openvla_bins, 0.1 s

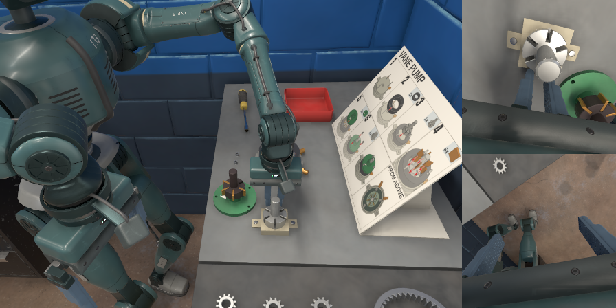R -158 147 440, 6 75 66, -37 63 -69, 110. L 103 111 768, 5 76 65, -100 -1 10, 16. Base. Camera 636, -6 -75 -66

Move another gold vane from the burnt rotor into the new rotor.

128 128 128 128 128 128 255 125 118 122 129 144 142 37 128 128 128
